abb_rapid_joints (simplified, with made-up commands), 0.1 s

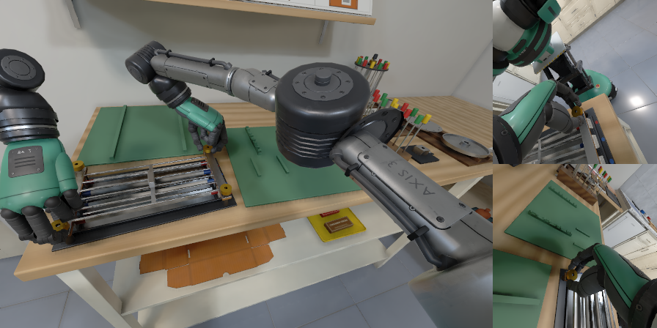R joints 115 2 -108 41 86 -116 141, 637 -136 874, 1 -1 -100, -33 -94 0, 18, tips 13 28 124, 24 61 126, 6 61 125, -10 42 56, -22 42 51. L joints 113 34 -97 83 127 -110 -123, 479 147 872, 0 0 -100, 100 8 0, 18, tips 14 -27 125, 24 -59 125, 6 -61 125, -10 -43 56, -22 -42 51. Torso joints 139. Base. Head -22 25. Camera 203 -35 1184, 69 -35 -63, -37 -92 10
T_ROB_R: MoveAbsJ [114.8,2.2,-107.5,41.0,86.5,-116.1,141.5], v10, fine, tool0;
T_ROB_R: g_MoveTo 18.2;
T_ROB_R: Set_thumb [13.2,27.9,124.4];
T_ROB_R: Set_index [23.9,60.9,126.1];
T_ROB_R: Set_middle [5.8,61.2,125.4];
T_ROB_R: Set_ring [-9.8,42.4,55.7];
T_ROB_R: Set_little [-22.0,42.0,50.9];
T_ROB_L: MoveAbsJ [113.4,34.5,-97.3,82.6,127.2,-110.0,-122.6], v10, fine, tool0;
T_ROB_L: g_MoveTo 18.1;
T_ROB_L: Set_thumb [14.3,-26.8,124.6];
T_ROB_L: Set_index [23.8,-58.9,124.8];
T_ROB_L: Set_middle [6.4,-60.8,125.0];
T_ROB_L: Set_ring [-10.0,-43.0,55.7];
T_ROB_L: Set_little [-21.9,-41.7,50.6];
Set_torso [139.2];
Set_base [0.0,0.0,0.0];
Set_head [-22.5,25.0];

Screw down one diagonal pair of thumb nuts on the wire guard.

T_ROB_R: MoveAbsJ [115.1,2.4,-108.0,41.3,86.7,-115.7,140.2], v30, fine, tool0;
T_ROB_R: g_MoveTo 18.9;
T_ROB_R: Set_thumb [12.7,26.3,124.3];
T_ROB_R: Set_index [23.9,61.8,125.0];
T_ROB_R: Set_middle [5.9,61.6,124.3];
T_ROB_R: Set_ring [-9.9,41.8,55.7];
T_ROB_R: Set_little [-21.6,42.0,50.9];
T_ROB_L: MoveAbsJ [113.4,34.9,-97.2,82.9,127.4,-109.4,-121.4], v20, fine, tool0;
T_ROB_L: g_MoveTo 19.3;
T_ROB_L: Set_thumb [14.4,-25.9,124.5];
T_ROB_L: Set_index [23.8,-60.4,124.8];
T_ROB_L: Set_middle [6.2,-61.5,124.7];
T_ROB_L: Set_ring [-10.1,-43.3,55.5];
T_ROB_L: Set_little [-21.2,-40.9,51.2];
Set_head [-22.3,24.9];
